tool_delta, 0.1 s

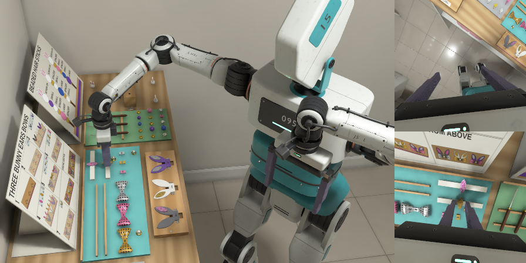R -285 1200 1246, 0 100 0, -17 0 99, 30. L 272 877 803, 0 100 0, -77 0 64, 128. Base. Camera 1235, 2 65 76, 100 -4 0

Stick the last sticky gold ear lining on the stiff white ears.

R500500506500500500500 L500500500 B500500500
